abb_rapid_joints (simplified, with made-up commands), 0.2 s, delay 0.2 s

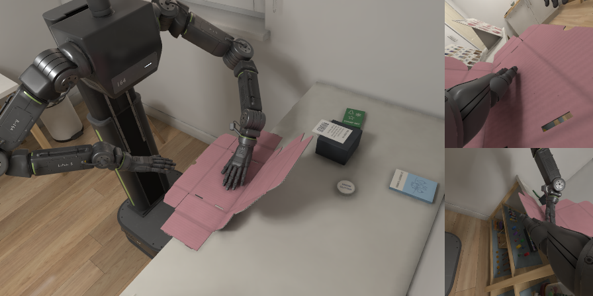R joints -28 60 -35 136 14 -30 10, 228 -136 795, 9 11 -99, 59 80 14, 25, tips 47 87 63, 22 120 82, 4 129 85, -15 122 82, -34 103 71. L joints 48 33 -77 83 85 -42 -47, 477 48 775, 2 -5 -100, -15 99 -6, 32, tips 46 -87 62, 22 -126 73, 4 -137 74, -15 -128 74, -33 -103 71. Torso joints 756. Base. Camera 954 -533 1665, -48 52 -71, 79 61 -9
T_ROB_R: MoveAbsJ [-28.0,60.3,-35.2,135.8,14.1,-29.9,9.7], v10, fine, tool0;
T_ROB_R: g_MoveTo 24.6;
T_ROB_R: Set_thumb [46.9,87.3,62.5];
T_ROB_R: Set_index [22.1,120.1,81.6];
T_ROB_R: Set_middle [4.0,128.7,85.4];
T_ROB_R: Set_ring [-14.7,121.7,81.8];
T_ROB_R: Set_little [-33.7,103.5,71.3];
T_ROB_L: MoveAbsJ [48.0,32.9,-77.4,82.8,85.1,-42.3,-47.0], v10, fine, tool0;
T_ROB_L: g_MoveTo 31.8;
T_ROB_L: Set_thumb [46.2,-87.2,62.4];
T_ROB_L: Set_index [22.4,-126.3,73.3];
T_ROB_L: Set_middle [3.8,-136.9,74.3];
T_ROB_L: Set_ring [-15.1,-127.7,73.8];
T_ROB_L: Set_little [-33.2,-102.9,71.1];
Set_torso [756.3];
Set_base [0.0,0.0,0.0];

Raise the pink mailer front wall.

T_ROB_R: MoveAbsJ [-27.7,60.4,-35.3,135.9,14.5,-30.0,9.7], v10, fine, tool0;
T_ROB_R: Set_thumb [46.8,87.4,62.5];
T_ROB_R: Set_index [22.2,120.1,81.6];
T_ROB_R: Set_ring [-15.0,121.2,82.3];
T_ROB_R: Set_little [-33.9,103.8,71.1];
T_ROB_L: MoveAbsJ [48.9,31.5,-78.9,81.1,82.9,-44.0,-44.6], v40, fine, tool0;
T_ROB_L: g_MoveTo 15.7;
T_ROB_L: Set_thumb [46.8,-87.4,62.5];
T_ROB_L: Set_index [22.7,-117.2,85.3];
T_ROB_L: Set_middle [3.0,-121.6,92.2];
T_ROB_L: Set_ring [-15.0,-117.0,86.3];
